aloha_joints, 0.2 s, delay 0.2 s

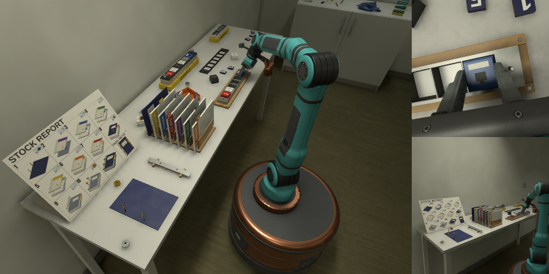R joints 60 -4 113 22 59 117, 417 -476 46, 39 -4 -92, -11 -99 0, 40. Camera 184 938 873, 22 -68 -70, -95 -31 1
[1.050, -0.072, 1.969, 0.386, 1.028, 2.036, 0.36]

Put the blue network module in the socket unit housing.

[1.050, -0.071, 1.974, 0.386, 1.024, 2.035, 0.46]
